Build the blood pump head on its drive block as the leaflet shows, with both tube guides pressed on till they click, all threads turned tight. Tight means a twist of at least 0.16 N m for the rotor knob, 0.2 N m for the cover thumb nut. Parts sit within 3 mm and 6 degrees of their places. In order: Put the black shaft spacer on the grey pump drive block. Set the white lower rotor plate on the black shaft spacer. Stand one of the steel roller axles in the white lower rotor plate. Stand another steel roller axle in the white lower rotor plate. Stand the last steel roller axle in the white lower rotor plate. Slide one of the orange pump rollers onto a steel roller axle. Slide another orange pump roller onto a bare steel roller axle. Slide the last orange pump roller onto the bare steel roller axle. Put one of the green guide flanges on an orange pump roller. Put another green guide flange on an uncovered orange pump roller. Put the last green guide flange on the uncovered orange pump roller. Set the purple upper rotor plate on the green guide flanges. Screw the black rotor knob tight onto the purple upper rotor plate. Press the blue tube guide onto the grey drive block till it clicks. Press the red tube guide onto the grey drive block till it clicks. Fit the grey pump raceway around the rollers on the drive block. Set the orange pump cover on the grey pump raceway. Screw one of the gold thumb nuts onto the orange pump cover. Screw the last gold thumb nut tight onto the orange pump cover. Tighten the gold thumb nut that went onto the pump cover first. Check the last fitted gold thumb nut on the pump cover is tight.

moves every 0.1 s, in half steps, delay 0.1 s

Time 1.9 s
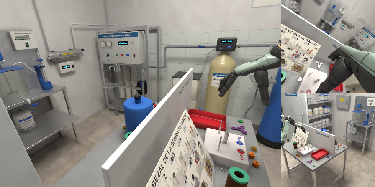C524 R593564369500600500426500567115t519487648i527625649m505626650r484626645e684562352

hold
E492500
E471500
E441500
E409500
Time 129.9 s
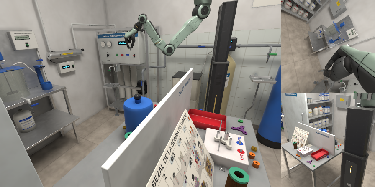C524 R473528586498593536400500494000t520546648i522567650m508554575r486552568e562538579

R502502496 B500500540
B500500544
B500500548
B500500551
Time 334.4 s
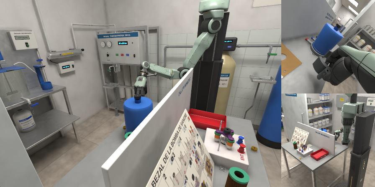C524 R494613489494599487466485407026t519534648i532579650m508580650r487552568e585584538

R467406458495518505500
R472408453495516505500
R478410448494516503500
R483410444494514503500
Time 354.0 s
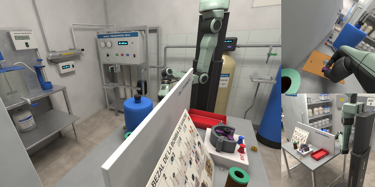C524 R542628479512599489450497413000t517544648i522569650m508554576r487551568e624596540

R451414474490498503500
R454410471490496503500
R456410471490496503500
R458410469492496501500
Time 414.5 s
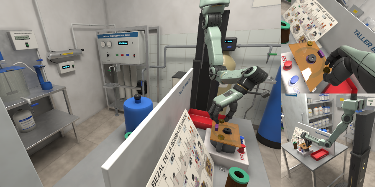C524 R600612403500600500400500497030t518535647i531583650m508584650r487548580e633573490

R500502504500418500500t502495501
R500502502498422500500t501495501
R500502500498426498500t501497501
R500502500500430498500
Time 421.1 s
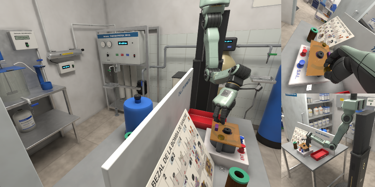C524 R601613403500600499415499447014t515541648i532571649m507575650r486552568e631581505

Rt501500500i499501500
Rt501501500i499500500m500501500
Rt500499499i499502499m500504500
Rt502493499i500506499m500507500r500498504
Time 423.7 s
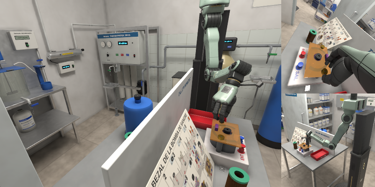C524 R600607402500600500416500446036t519529649i531583650m508584650r487549580e631580503

R485496476500466498500
R487502477500466500500
R487502477500464500500
R487502477500464498500
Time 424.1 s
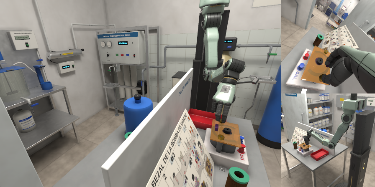C524 R598605397501600501432502427036t519529649i531583650m508584650r487549580e627579501

R485500478500466498500
R485500478500466498500
R488500479500464498500
R489498479500466500500
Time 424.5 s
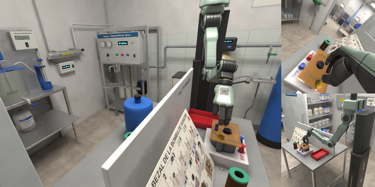C524 R595605392502600503455503411036t519529649i531583650m508584650r487549580e623577498

R489498479502466500500
R489500479502464500500
R487500477500466498500
R487500477500466498500
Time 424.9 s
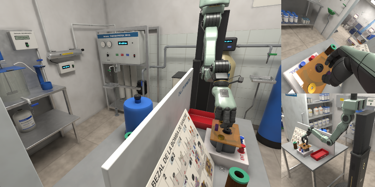C524 R592605388501600504481505402036t519529649i531583650m508584650r487549580e618573493

R486500480500466498500
R488500479498466498500
R488500479498466498500
R489500479498464498500
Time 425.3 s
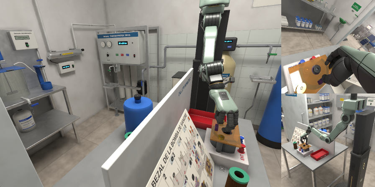C524 R589605382501600504508504400036t519529649i531583650m508584650r487549580e612568487

R488500479498464500500
R488500479498466500500
R488500479500466498500
R486498482498466498500
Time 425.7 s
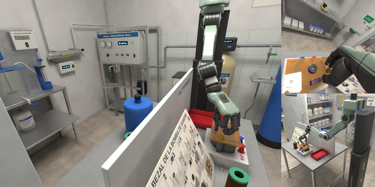C524 R587605378500600503535503406036t519529649i531583650m508584650r487549580e606561480

R486496482496466500500
R488498485496470500500
R491502489496474498500
R493514493496482498500
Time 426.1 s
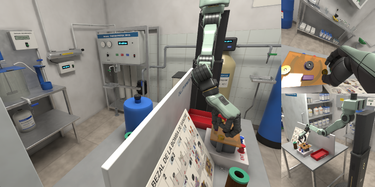C524 R584605374500600502558502418036t519529649i531583650m508584650r487549580e600550472

R496524496498490500500
R500518498
R500504498
hold
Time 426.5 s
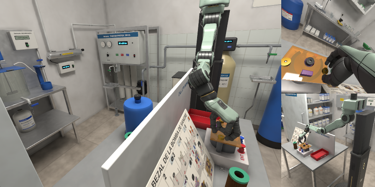C524 R583609372500600500566500424036t519529649i531583650m508584650r487549580e597544469

hold
R500508500
R500516500
R502518500
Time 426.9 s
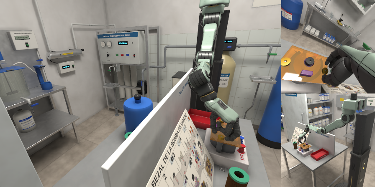C524 R583609372500600500565500424036t519529649i531583650m508584650r487549580e597544469

R502516500
R500508500
hold
hold
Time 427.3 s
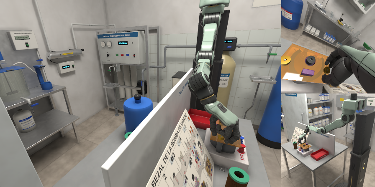C524 R583612372500600500565500424036t519529649i531583650m508584650r487549580e597544468

Rt500503500i500497500m500496500
R500502500t500504500i500495500m500495500
Rt500504500m500495500
Rt500504500i500495500m500495500
Rt500505500i500495500m500495500
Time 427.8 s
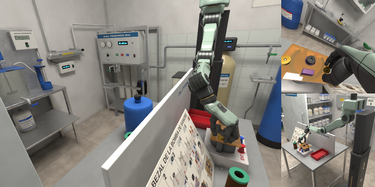C524 R583612372500600500565500424029t519531649i531579650m508579650r487549580e597544468

Ri500495500m500494500
Rt500505500i500495500m500498500
Rt500505500i500500499m500500499
Rt500501500i500499500m500498500
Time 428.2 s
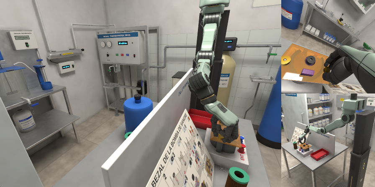C524 R583612372500600500565500424020t519535649i531574650m508574650r487549580e597544468

Rt502515495i499492497m499491496r500500498
Rt503529489i497483495m499483493r500500496
Rt505540482i496479492m499479490
Rm499480490r500500496
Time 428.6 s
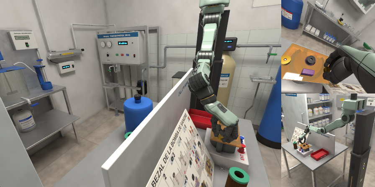C524 R583613372500600500565500424015t519538648i531572649m508573650r487549578e597544468

Ri497480492m498480490r500500497
Rr500500497
Rr500501497
hold
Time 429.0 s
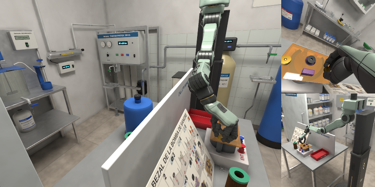C524 R583613372500600500565500424013t519540648i532570649m507572649r487549574e597544468

R500502498500510500500i495482493m500480490r500501497
R500502498500528500500
R500500498498542500500r500501497
R500500498498546500500
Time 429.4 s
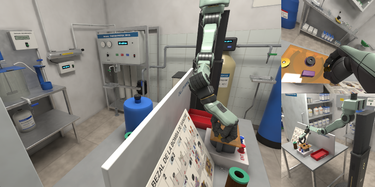C524 R583613373500600500558500419013t517540648i531570649m506572649r487550570e599548471

R498502496500546500500
R498502496500552500500t509538482i497482492r500501499
R498502498500560502500
R498502498500562502500
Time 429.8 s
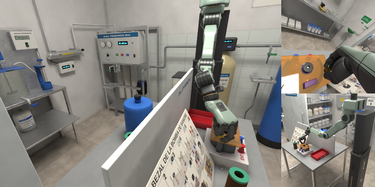C524 R584613372501600500525500403013t516540648i531570649m506572649r487551568e605560479

R498500498500550500500
R498500498500526500500
hold
hold
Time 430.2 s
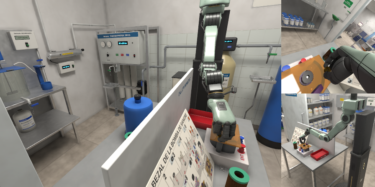C524 R584613372501600500491500400012t517540648i532570649m506572649r487552568e611565483

R498500498500526500500
R498500498500552500500
R498500498500546502500
Rt512538483m501478490
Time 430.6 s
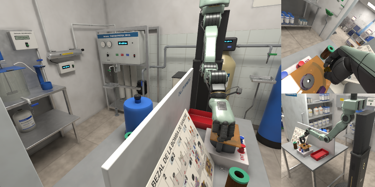C524 R584613372501600500472500404012t515540647i532569649m506573650r487552568e614566484

hold
R496500500500502500500
Rt514539482m496479490
hold
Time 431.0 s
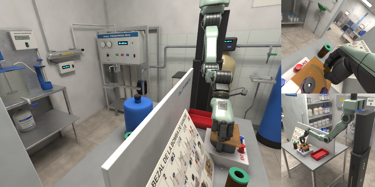C524 R583613372500600499464499407013t515539648i533569649m511574650r487552568e616567484

R498502500502516500500t514539482m496477489
R496502500502542498500
R496500500500550498500
R498500500500532500500
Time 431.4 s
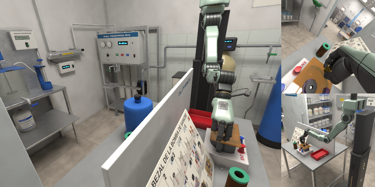C524 R584613372500600499451500413012t516539648i532569649m506573650r487552568e617567483

Rt514539482i495482492
hold
hold
hold
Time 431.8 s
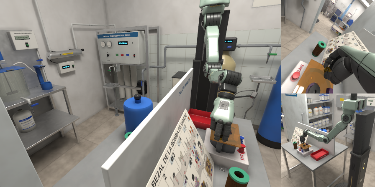C524 R584613372500600499439499420013t516539648i531569649m506572650r487552568e619566482

R498500502502528500500
R498500500502554500500
R498500500500544500500
R498500502500520502500
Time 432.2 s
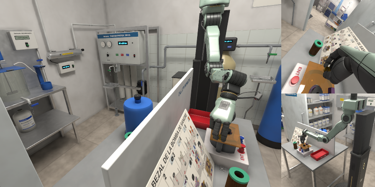C524 R584613372500600500425500434013t519539648i531570649m505571649r487552568e621564479

hold
R498500502
hold
R498500502500522498500
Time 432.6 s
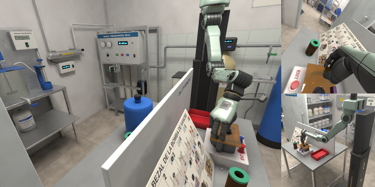C524 R584613372500600499420499440013t519539648i531570649m505571649r487552568e622564478

R498500500500550498500
R500500500502548500500
R500500502502524502500
hold
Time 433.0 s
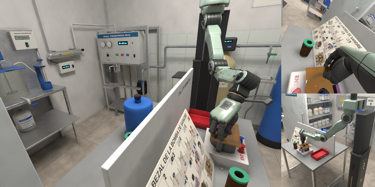C524 R583613372500600499407500462013t520539648i531571649m505570649r487552568e623559473

R500500502500502500500
Ri496479491m501481490
hold
R500500502500516500500
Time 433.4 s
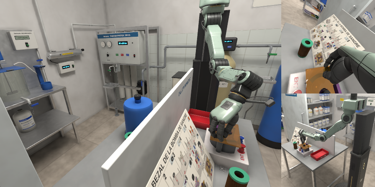C524 R583613372500600499406500465013t520539648i531571649m505570649r487552568e624558472

R500502500500540498500
R500502500502550500500
R500500502502532500500
hold
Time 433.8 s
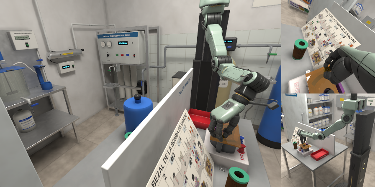C524 R584613372500600499401500487013t516539648i532569649m506572650r487552568e624551465

R498500504500504500500m501478488
hold
hold
R500500502500518498500
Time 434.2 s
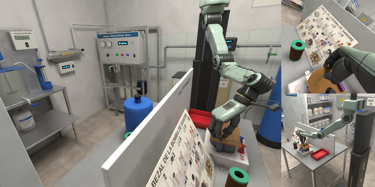C524 R584613372499600500400499491013t516540648i533569649m509573650r487552568e625549464

R500500502500532498500t515539482i494480491m497478489
R500500502502524500500
hold
Rt510537482i495482492m498475488
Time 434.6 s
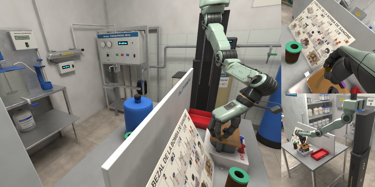C524 R584613371499600499400499505012t521541648i532567648m508575650r487552568e625542459

Rt504536483i496483492
R503500512500502498500t495521490i498488495m501482492
Rt496504499i500494498m504497499
R513502505t497492504i500499500m503509503
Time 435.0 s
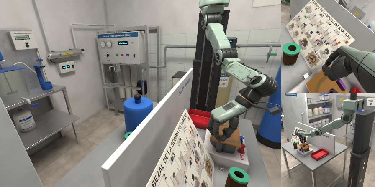C524 R582613371500600500400500507000t536559641i530566648m503564647r487552568e624541458

Rt496489504i500501500m501508502
Rm501507502
Rt496489503i500500499
R507504505t496487504i499500499m501504500
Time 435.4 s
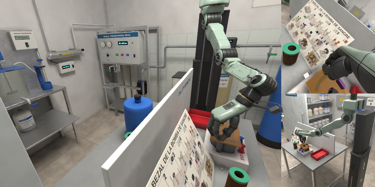C524 R583612371500600499400500508000t536559641i531569649m506574650r487552568e624541458

Rt491478507i499506500m501506500r500499503
Rt486468508i500513500m501509500r500498507
Rt483462508i500514501r500497508
Rt480469503i500508501m501503500r500498507
